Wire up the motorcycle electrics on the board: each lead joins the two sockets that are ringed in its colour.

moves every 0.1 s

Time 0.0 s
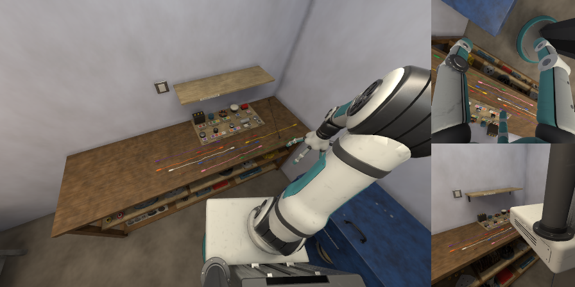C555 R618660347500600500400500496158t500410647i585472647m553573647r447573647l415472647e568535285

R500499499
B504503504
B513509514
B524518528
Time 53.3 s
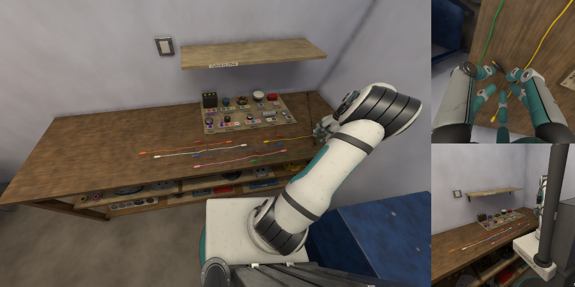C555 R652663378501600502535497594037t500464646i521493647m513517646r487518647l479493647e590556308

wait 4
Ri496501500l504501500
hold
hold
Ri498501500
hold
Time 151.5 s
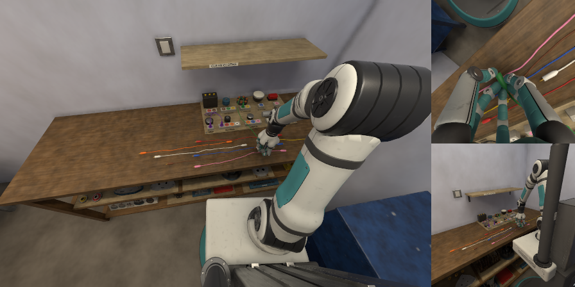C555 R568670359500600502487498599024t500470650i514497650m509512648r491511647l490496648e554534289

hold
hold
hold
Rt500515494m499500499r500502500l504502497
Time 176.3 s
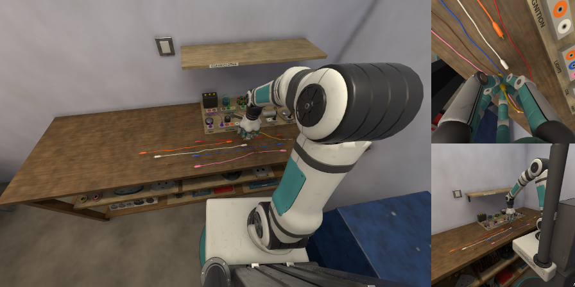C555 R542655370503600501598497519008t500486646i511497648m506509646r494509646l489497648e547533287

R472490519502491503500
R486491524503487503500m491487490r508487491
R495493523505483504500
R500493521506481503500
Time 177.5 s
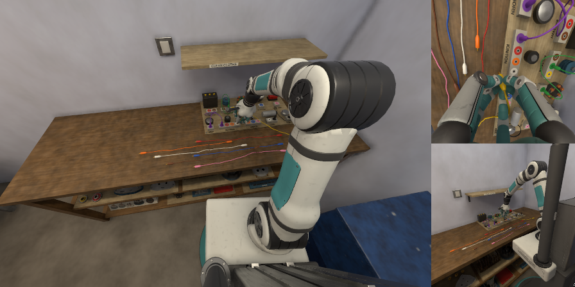C555 R536648395488597521557489581008t500486645i511497648m506509646r494509646l489497648e547535293

R501496513506482498500
R501496513507482498500
R502497514507482498500
R502497513507482497500
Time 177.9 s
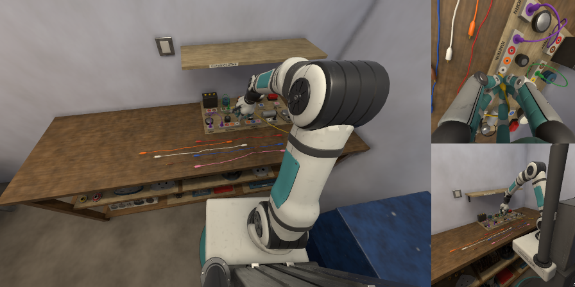C555 R536646400485595526536481591008t500486646i511497648m506509646r494509646l489497648e547536295

R501498514507483497500
R501498514508483497500
R501498514508482496500
R501499514507482496500
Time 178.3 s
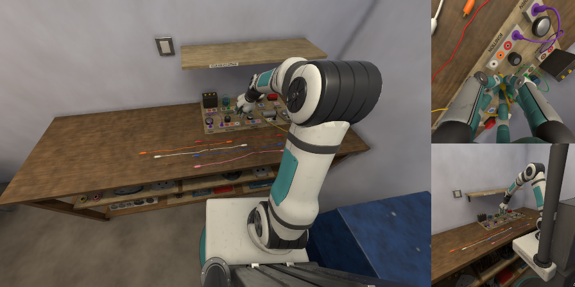C555 R536646408482593533506468595008t500486646i511497648m506509646r494509646l489497648e548537298

R501500515507483495500
R501500516508483495500
R501500516508483495500
R501501518508483494500
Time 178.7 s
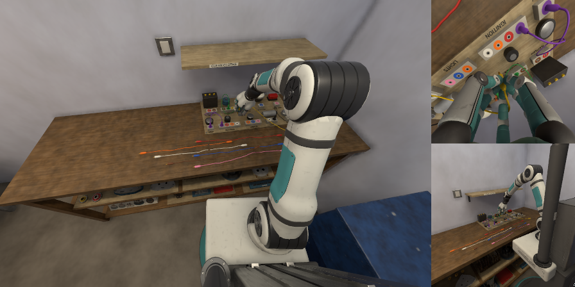C555 R536646415480590538480458589008t500486646i511497648m506509646r494509646l489497648e548539302

R501503520508484494500
R501505525508485495500
R502507531507488495500
R500511540504493497500
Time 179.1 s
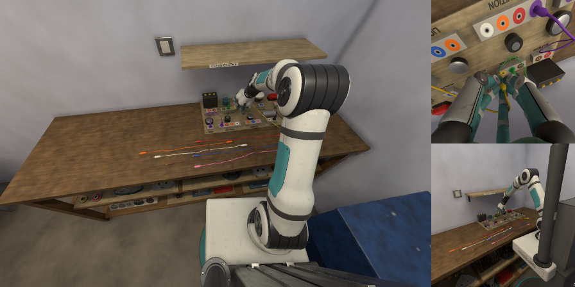C555 R536649428478588543459452578008t500486646i511497648m506509646r494509646l489497648e548544310

R497515545
R495518541
R492517532
R491514523
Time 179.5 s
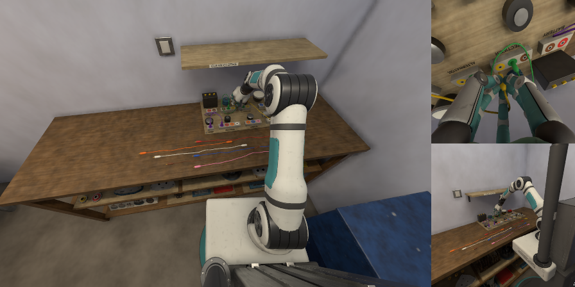C555 R533656443478588542459452578008t500486646i511497648m506509646r494509646l489497648e548557324

R492511516
R496506508
hold
R501499499
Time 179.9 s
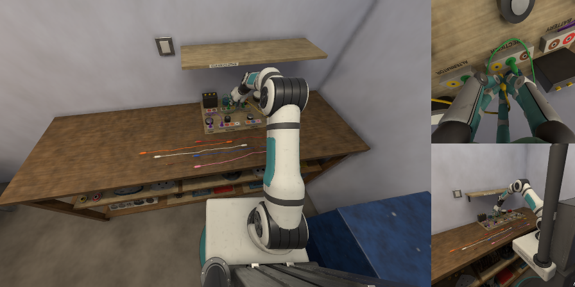C555 R531660448478588543459452577008t500486646i511497648m506509646r494509646l489497648e547561328

hold
R501500499t500512493i476507485m489484488r511484488l524507484
R501502498501500500500t500515490i472508480m486480483r514481483l529508479
R502505497502500499500t500516490i471509479r514480483l529509478
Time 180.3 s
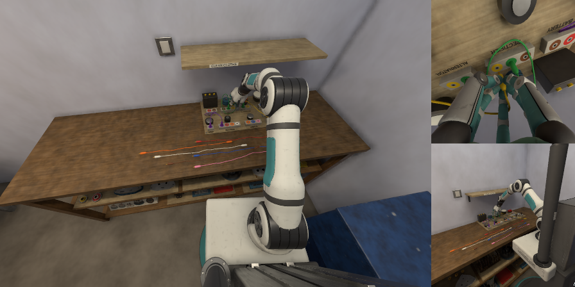C555 R531661447478587544459451577007t500486645i511497648m506509646r494509646l489497648e547561328

R501505498
R501505499501500500500m485480483
R501505499
R501504499
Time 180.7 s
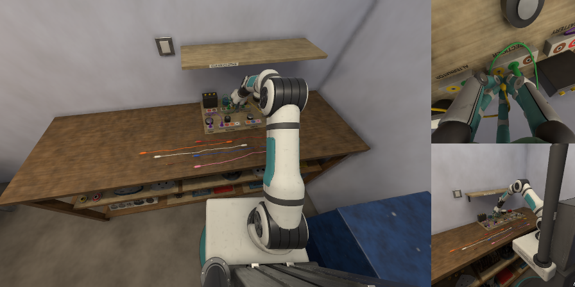C555 R531663447479587545459451576007t500486645i511497648m506509646r494509646l489497648e547562328

R501502499
R501502499
R501503499
R500504499
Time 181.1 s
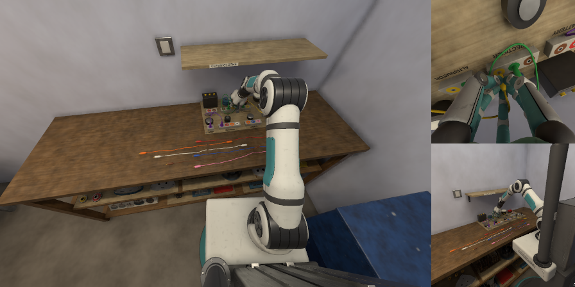C555 R531664447479587545459450576007t500487645i511497648m506509646r494509646l489498648e547562329

R500504499
hold
hold
R501504500t500522485i463511468m480472472r519473473l538511467
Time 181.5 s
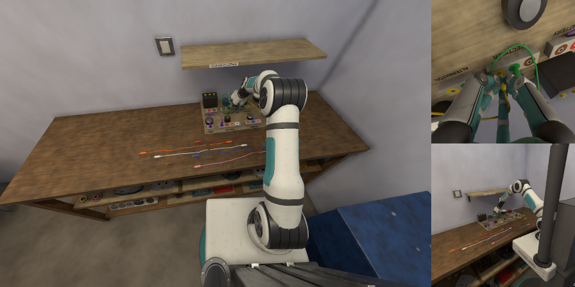C555 R531665447479587545459450576007t500487645i511498648m506509646r494509646l489498648e546562329

R501506500t500524482i460512463m479470468r521471468l540512462
R500507500t500525482m478470467r521470468l541512462
R500508500i460512462
R500509501
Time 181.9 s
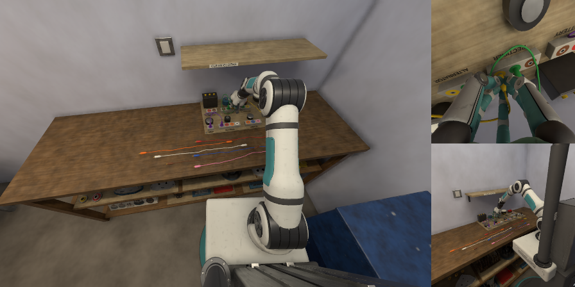C555 R531666448479587545459450576006t500488644i510498648m506509646r494509646l490498648e546563330

R500510501
R499509501
R499511501
hold
hold
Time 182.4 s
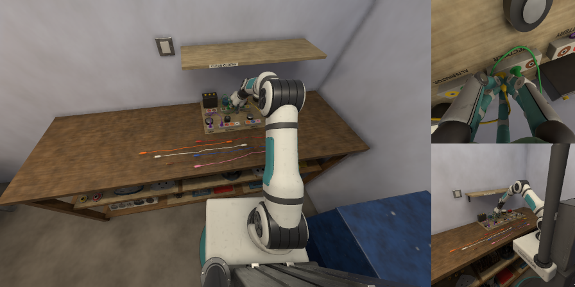C555 R531666448479587545459450576006t500488644i510499647m506509646r494509646l490498648e546564331

R500507501
R500504500
R500501499
R500499499
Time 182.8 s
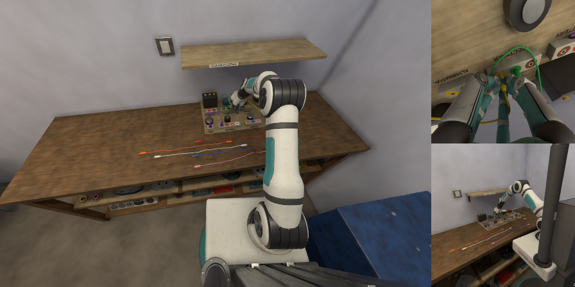C555 R531666448479587545459451576006t500488644i510498647m506509646r494509646l490498648e546563330

hold
R501499499
hold
hold
R500501499t500523483i461511463
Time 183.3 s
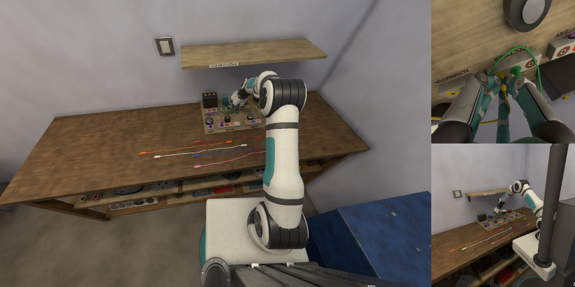C555 R531666447479587545459451576006t500488644i510498648m506509646r494509646l490498648e546563329

R500502499t500517489i470508475m484477478r516477478l531508474
Rt500504497i490502491m496493493r505493493l510502490
Rt500494502i506496498m505505500r496505500l494497498
Rt500493502i508496499m506507501r494507501l492496499
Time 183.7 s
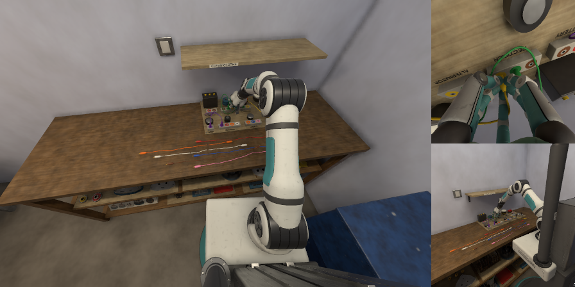C555 R531666447479587545459450576008t500487644i511498647m506510645r494510645l489498647e546563330

R501499499t500492503i509495500m506507502r494508502l491495500
R503494495t500495502i506497501r495507502
R505490490t500499501i502499501m502502501l498499501
R507488486t500501500m501500500r498503501
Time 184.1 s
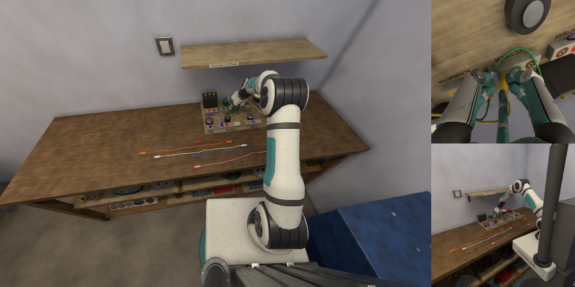C555 R532665445479587545459450576026t500479647i520493646m512517647r487517647l480493646e547561327

R509487483m499499499
R512484479m499499500r501499500
R514480474r502498500
R517476468r502497499
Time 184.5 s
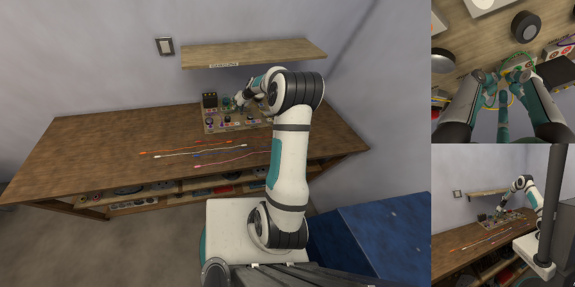C555 R537658437479587545459450576025t500480647i519493647m512516647r487518647l481494647e549552320

R519473463
R520472461
R522472461
R526475463499499500500
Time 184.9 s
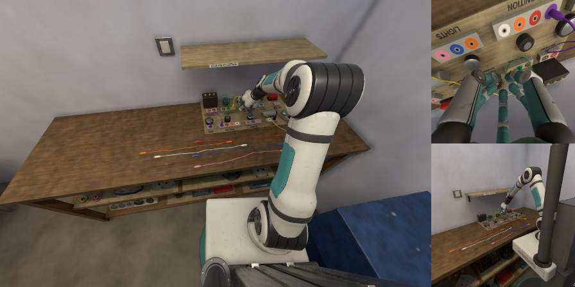C555 R545647421479587545459450576023t500480647i519493647m511516647r488516646l481494647e551541305

R532479466498498499500
R540488474496496497500
R547497482494494495500
R551503488492492494500
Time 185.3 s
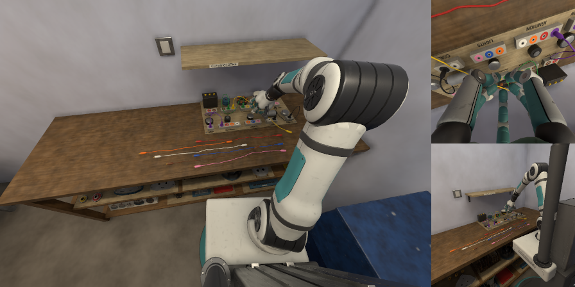C555 R562641410480589540453455576023t500480647i519494647m511516647r489516646l481494647e556537297

R551505490492491494500
R551505491491490493500
R551506491491490493500
R551506491491490493500
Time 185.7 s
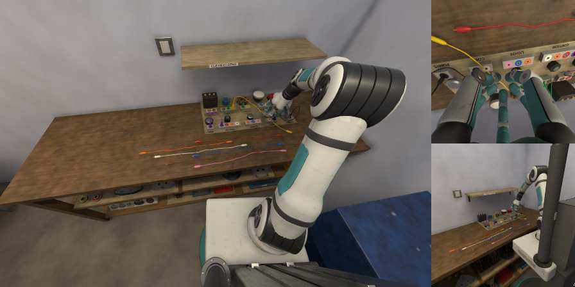C555 R584644406484595525438470573023t500480647i519494647m511516647r489516646l481494647e563541302

R551506491491489492500
R550505491491490492500
R549507492491491493500
R547512492492491494500
